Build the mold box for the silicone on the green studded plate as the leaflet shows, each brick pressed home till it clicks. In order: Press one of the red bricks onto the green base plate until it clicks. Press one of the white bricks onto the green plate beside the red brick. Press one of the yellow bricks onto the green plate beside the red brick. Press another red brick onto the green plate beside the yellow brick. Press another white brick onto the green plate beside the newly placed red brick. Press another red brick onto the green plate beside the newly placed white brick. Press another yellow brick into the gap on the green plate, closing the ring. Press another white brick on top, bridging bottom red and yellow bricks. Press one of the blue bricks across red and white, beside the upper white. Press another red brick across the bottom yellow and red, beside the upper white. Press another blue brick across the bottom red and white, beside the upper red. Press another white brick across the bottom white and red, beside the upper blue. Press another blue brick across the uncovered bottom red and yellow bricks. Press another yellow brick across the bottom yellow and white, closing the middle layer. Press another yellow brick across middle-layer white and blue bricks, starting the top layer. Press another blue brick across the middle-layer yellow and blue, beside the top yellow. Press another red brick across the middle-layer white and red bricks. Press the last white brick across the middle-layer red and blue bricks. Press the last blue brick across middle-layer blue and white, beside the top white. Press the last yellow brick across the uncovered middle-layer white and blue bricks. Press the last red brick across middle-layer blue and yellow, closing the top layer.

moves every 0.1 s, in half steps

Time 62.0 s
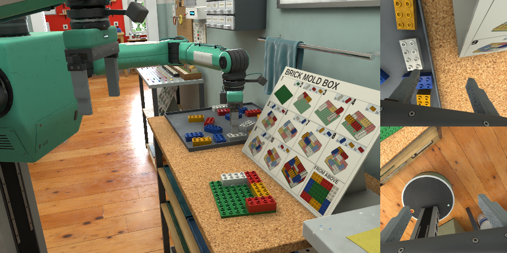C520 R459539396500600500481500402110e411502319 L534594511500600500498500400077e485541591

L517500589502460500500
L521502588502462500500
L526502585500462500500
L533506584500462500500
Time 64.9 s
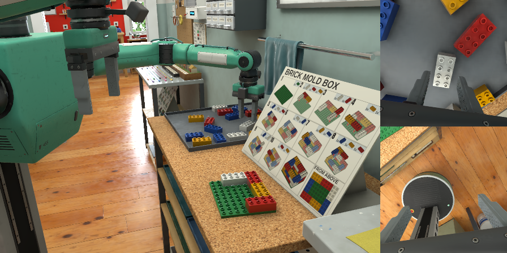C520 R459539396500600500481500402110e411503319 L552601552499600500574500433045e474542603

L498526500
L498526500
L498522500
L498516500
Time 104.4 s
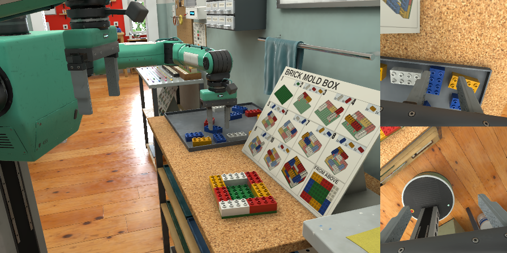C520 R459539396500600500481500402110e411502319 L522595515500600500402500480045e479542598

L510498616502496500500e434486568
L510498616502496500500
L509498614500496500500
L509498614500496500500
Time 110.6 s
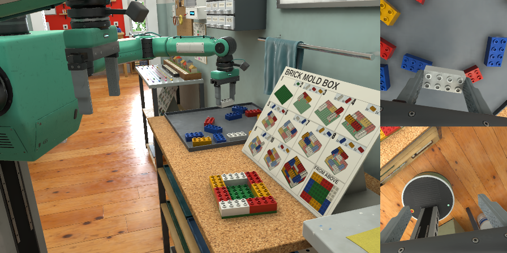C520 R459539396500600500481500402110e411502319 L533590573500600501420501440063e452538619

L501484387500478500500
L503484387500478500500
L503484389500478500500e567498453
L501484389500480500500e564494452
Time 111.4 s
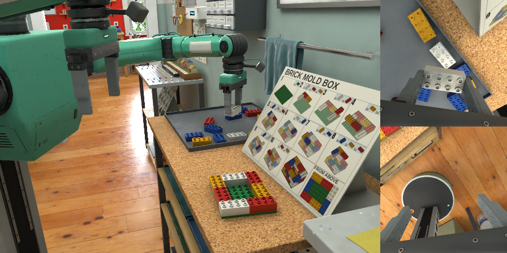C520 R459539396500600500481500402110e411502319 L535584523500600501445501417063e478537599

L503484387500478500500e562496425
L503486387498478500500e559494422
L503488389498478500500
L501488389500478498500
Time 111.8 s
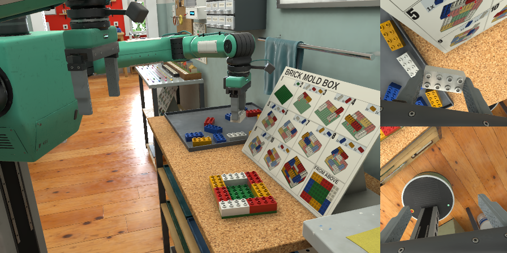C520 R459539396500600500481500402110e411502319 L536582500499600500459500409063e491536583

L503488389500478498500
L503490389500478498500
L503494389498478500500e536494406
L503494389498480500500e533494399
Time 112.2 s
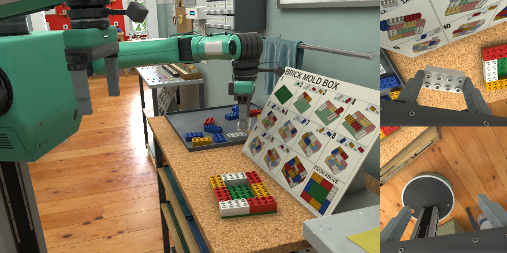C520 R459539396500600500481500402110e411502319 L537580476500600500475500403063e500535563

Re502498500 L503496389500480500500e528494398
L503500389500478498500e523498392
Re502504500 L501500395499478498500e515500399
L501502405499478498500e509500407
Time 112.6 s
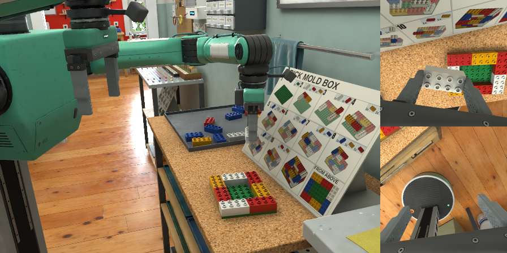C520 R459539396500600500481500402110e411501319 L538580453500600501490500401063e504534542

L501510422499478498500e506506419
L502512435498478500500e503508431
L502520451498480500500e501512447
L500526465500482500500e498514460
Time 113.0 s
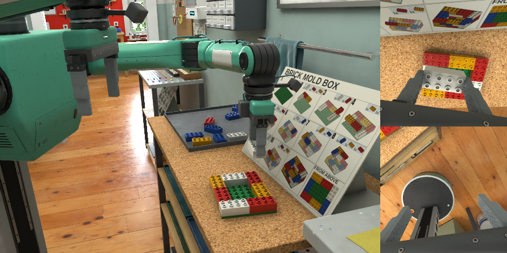C520 R459539396500600500481500402110e411501319 L539584440499600500506500400063e505535527

L501524478500486498500
L499526487499492498500
L497528495498496500500
L498528501
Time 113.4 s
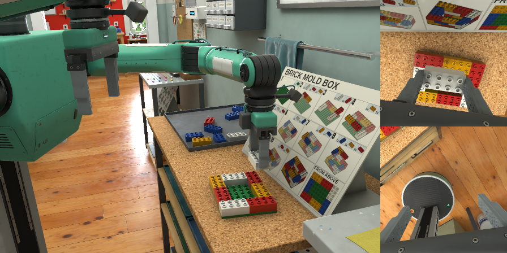C520 R459539396500600500481500402110e411502319 L539590437500600500511500401063e505538524

L499526504
L498522501
L498516501
L498512501
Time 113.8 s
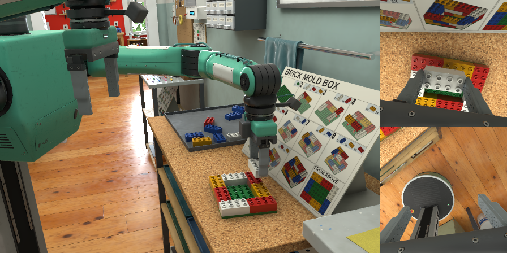C520 R459539396500600500481500402110e411502319 L539595437500600500511500401063e505541524

hold
hold
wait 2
L497498503
L499500506
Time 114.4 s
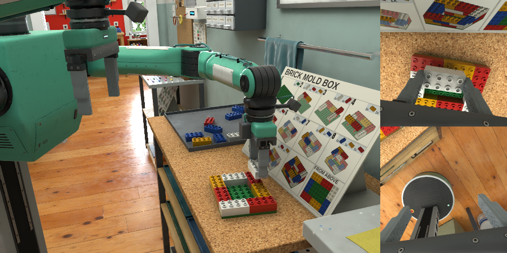C520 R459539396500600500481500402110e411502319 L539595437500600500511500401063e505542524

L499500506
hold
hold
L498508501
L498518501498498500500
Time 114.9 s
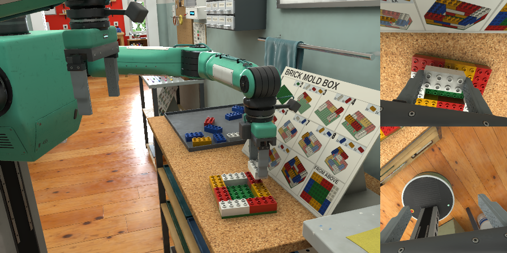C520 R459539396500600500481500402110e411502319 L539596437500600500511500401063e505542524

L498522501
L499520504
L499518504
L498516501
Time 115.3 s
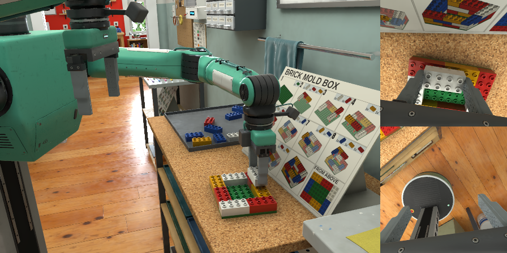C520 R459539396500600500481500402110e411502319 L539601437500600499512499401063e504545525

L498516501
L498520501
L499528504
L499536504e500512494
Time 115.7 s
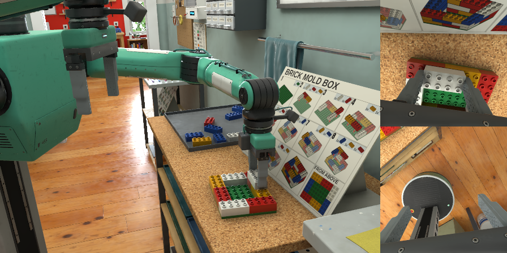C520 R459539396500600500481500402110e411502319 L539603437500600499512499401063e504546524

L499534504
L499532504
L499518504
L499506504
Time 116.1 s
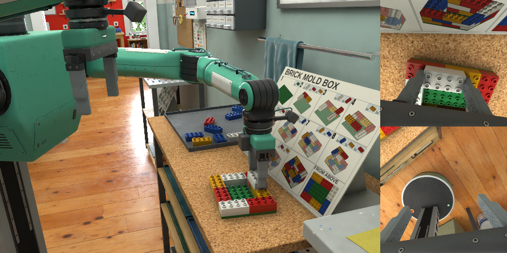C520 R459539396500600500481500402110e411502319 L539603437500600499512499401063e504545524

L499502504
hold
L497502503
hold
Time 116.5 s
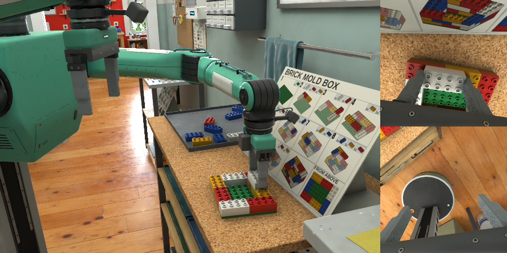C520 R459539396500600500481500402110e411502319 L539603437500600499512499401063e504545525

L498498501500500500500
hold
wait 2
L499498504500500500514
hold
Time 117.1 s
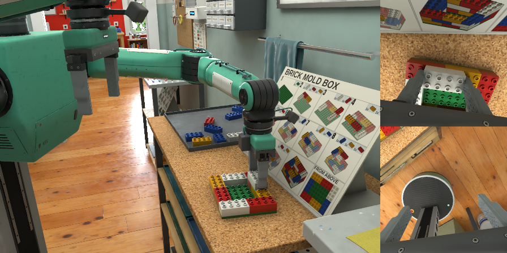C520 R459539396500600500481500402110e411502319 L539603437500600499512499401069e504545525

hold
L498498501
L498496501
L498484501500500502500
L500470502
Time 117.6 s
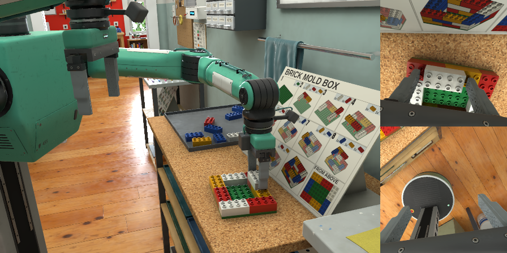C520 R459539396500600500481500402110e411502319 L539603437500600499512499401077e504545525

L498458508
L496452516502502500500
L494454533500508500500
L491464553500514500500
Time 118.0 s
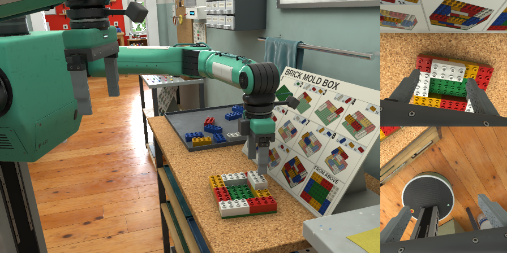C520 R459539396500600500481500402110e411502319 L539594439499600499511499401077e505541528

L489478576500518500500
L488486590500522500500e495494585
L488492604500524500500e490496597
L491496611502524500500e486494598
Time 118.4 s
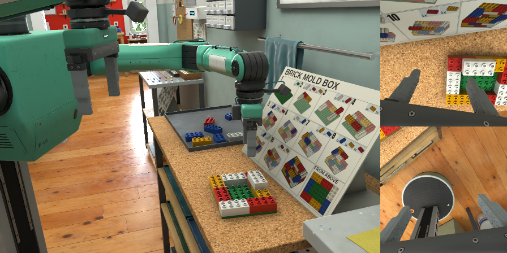C520 R459539396500600500481500402110e411502319 L536590455500600499496499400077e504539546

Re504504501 L492500614501524502500
L494498614500524502500e474500597
L498496615500524500500
L500502615502524500500
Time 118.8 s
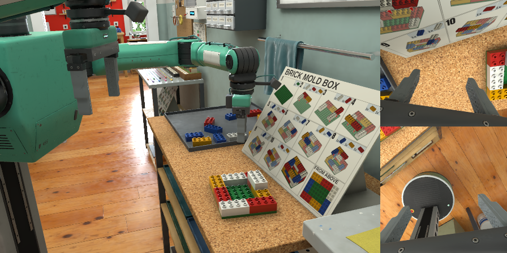C520 R459539396500600500481500402110e411502319 L535590482500600499477499403077e498539568

L503498614500524502500
L503498614500524502500
L505498613500524500500e453496579
L507498613502524500500e453496571
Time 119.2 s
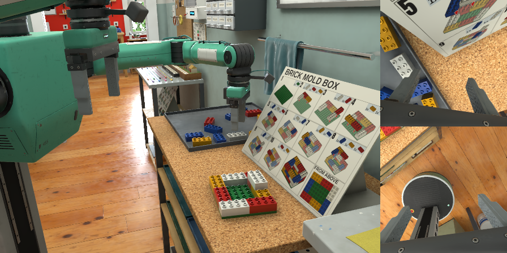C520 R459539396500600500481500402110e411502319 L536590506500600499460499408077e489539586

L509498614502522500500e453498565
L509500612500522500500e452498560
L507498611500524500500e448494561
L507500613500524500500
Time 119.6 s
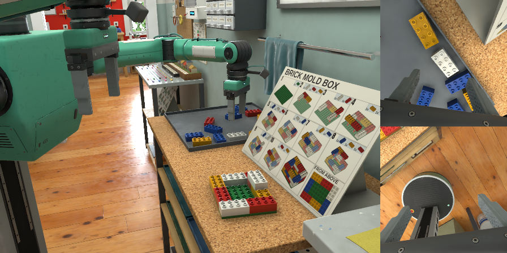C520 R459539396500600500481500402110e411502319 L538590529499600500445499417077e478538600

L509500612500524500500
L509502612500524500500
L509508612500524498500
L507512611500524498500
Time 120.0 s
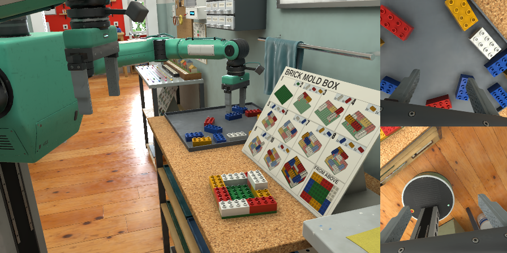C520 R459539396500600500481500402110e411503319 L540591553500600499431499428077e466539610

L507518605502524500500e462498528
L506520598502524500500e468494523
L503520585500524498500
L502520573500524498500
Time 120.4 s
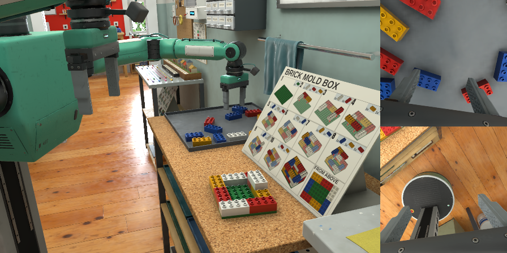C520 R459539396500600500481500402110e411502319 L542595574500600500419500441077e458539616

L500518558500522500500
L501516546500520500500
L499512529500514498500
L500506516500510498500
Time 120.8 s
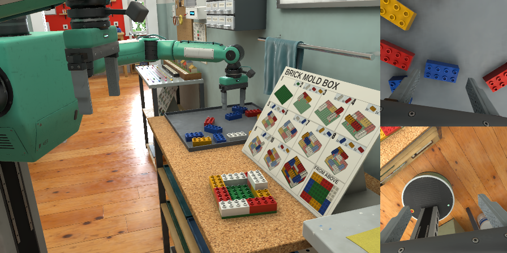C520 R459539396500600500481500402110e411502319 L542599584500600500412500453077e455540618

L498502508
hold
hold
hold
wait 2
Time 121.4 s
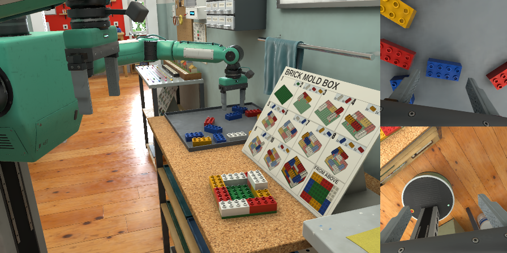C520 R459539396500600500481500402110e411502319 L542600586500600500411500455077e455540618

L497498495
hold
hold
hold
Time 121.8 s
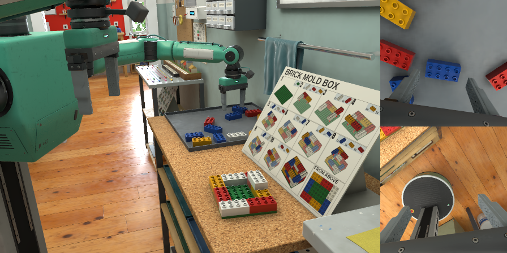C520 R459539396500600500481500402110e411502319 L542600585500600500411500455077e455540618

L500510500
L500524500
L500530500
L498528500
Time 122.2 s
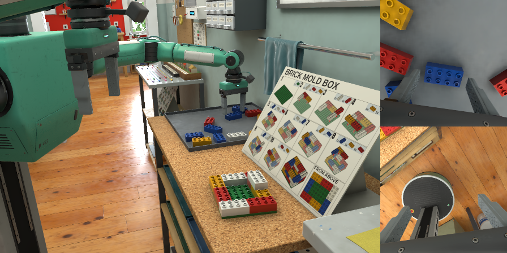C520 R459539396500600500481500402110e411502319 L543604585500600500411500455077e455541617

L498522500
L498516500
L498506500
hold
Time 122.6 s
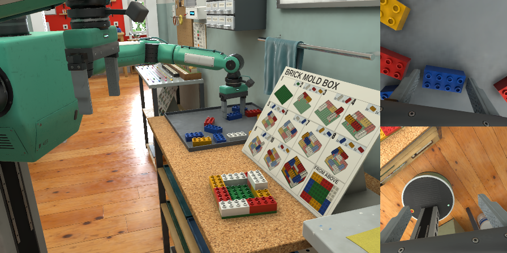C520 R459539396500600500481500402110e411502319 L543608585500600500411500455077e456542617

hold
L498498500500500500460
L498498500500500500460
L499498498500500500460
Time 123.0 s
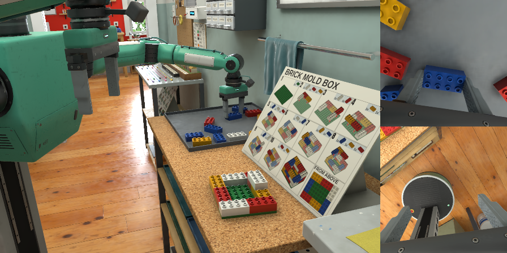C520 R459539396500600500481500402110e411502319 L543608585500600500411500455063e456542617

L499498498500500500490
L498494500500500500490
L498478500500500500490
L499458498
L496446493
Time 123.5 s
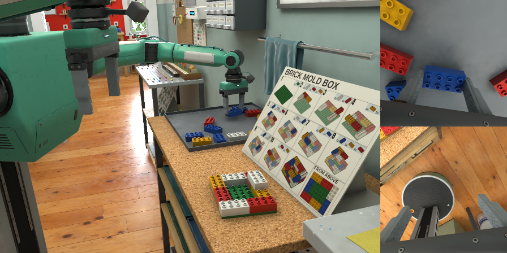C520 R459539396500600500481500402110e411502319 L543603585500600500411500455063e455541617

L492444484
L488452464502504500500
L483464444502506500500e514486493
L478476422500506500500
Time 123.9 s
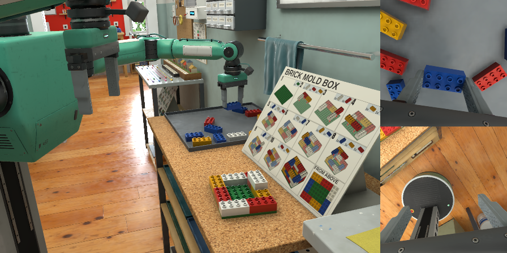C520 R459539396500600500481500402110e411502319 L540594576500600501409500457063e456539617

L474482407500506500500
L473488392500508502500
L475492387500508502500
L475494385498508500500
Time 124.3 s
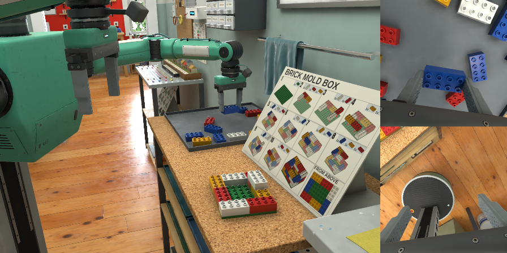C520 R459539396500600500481500402110e411502319 L535592554500600501407500462063e462539613

L477494385498508500500
L479492386500508500500e557496454
L481492384500506500500
L486492383500506500500
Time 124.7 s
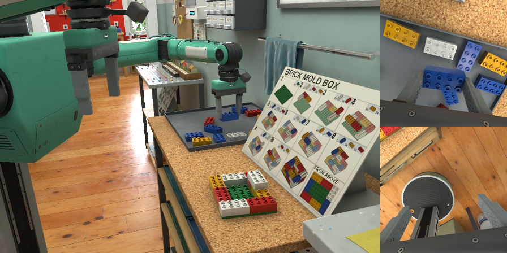C520 R459539396500600500481500402110e411503319 L532591532500600501406500467063e473539604

L488494384498508500500
L490494384498508500500
L490494384500508500500e561500422
L492494385500508500500e561494412
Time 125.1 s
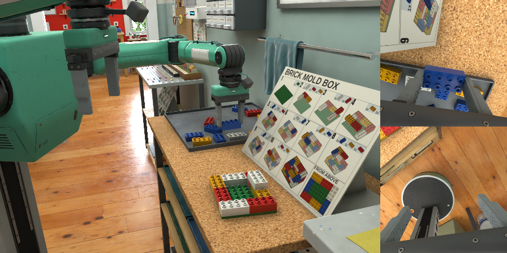C520 R459539396500600500481500402110e411502319 L530590508500600500404500472063e486539589

L496496386500508500500
L500496385500508500500
L502494385498506500500
L502498385498506500500
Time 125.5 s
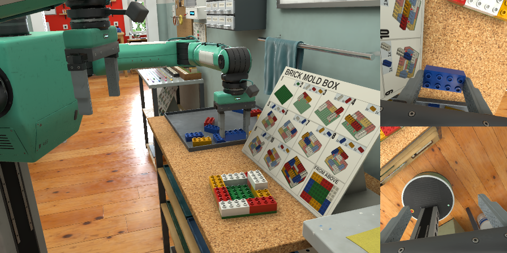C520 R459539396500600500481500402110e411502319 L530590480499600500403499478063e497539570

L505500388499508498500e534500397
L508500395499508498500e529494400
L507500407499508498500
L506504425500508500500
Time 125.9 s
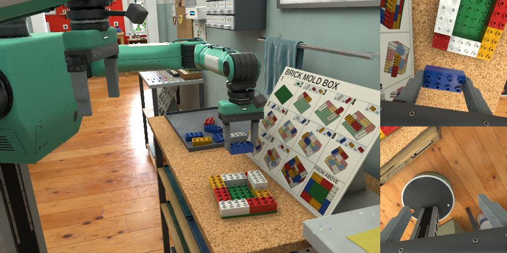C520 R459539396500600500481500402110e411503319 L532590458500600500401500483063e503539549

L507500440498508500500
L504508458498506500500
L503508470500504498500
L500508482500504500500
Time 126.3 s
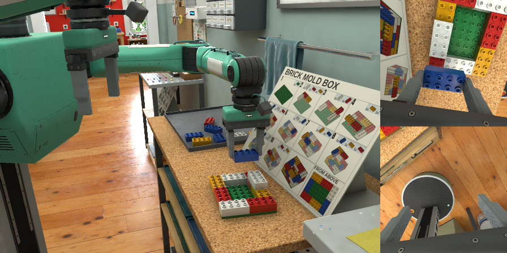C520 R459539396500600500481500402110e411503319 L533592450500600500401500487063e505540539

L499508489
L500510498
L500508502
L500508502
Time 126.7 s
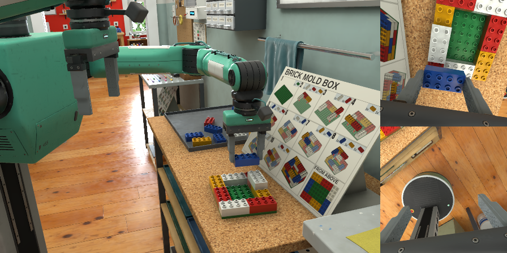C520 R459539396500600500481500402110e411503319 L533594448500600500401500488063e505541537

L498506501
L498504501
hold
L499500504
hold
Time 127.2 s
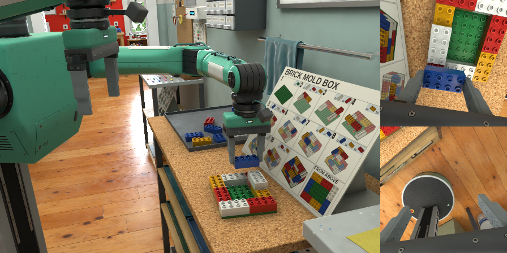C520 R459539396500600500481500402110e411503319 L533595449500600500401500488063e505542537

hold
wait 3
L499498506
hold
hold
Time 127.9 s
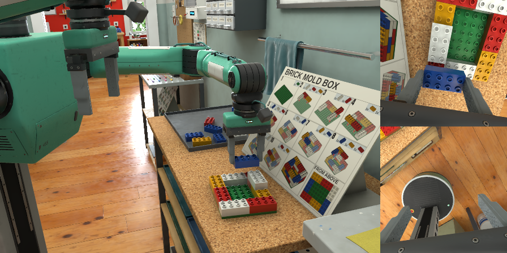C520 R459539396500600500481500402110e411503319 L533595449500600500401500488063e505542538

hold
L498508501
L498518501500500498500
L498524501
L498522500
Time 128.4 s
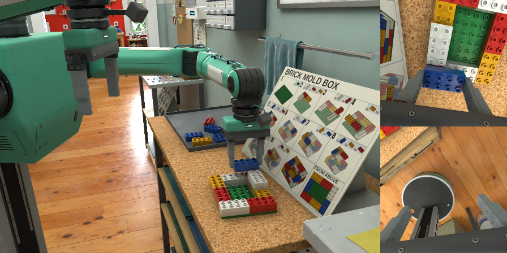C520 R459539396500600500481500402110e411503319 L533599449500600501401500488063e505544537

L498518500
L500514502e499506498
L500516502e499506498
L498522501e499510498
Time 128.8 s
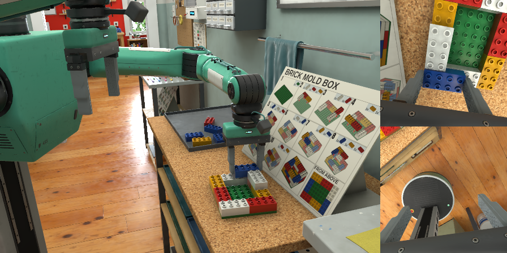C520 R459539396500600500481500402110e411502319 L533602449500600500401500488063e504545537

L498530501e499516498
L498538501e499518496
L498536501500500502500
L497532503
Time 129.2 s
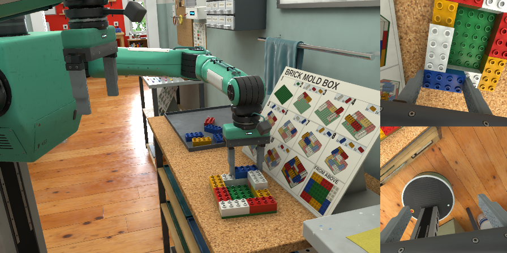C520 R458539396500600500481500402110e411502319 L533603449501600500401500488063e504545537

L497520503
L497506503
L498504501
hold
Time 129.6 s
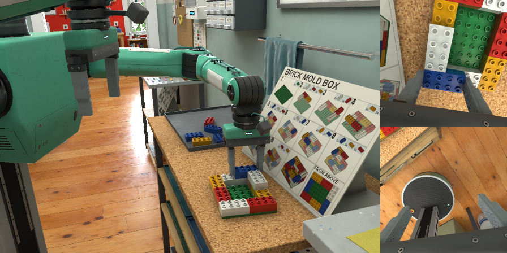C520 R459539396500600500481500402110e411503319 L533603449501600500401500488063e504545537

hold
hold
L500498502500500500500
hold
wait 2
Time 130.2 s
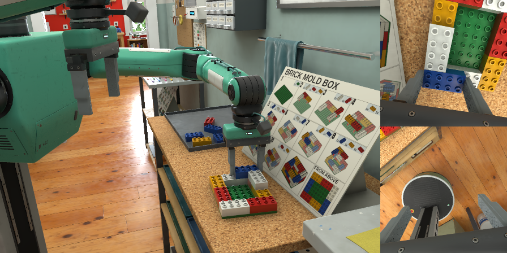C520 R459539396500600500481500402110e411502319 L534603449501600500401500488063e504545537

L498498501500500500514
hold
hold
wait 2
L497486503
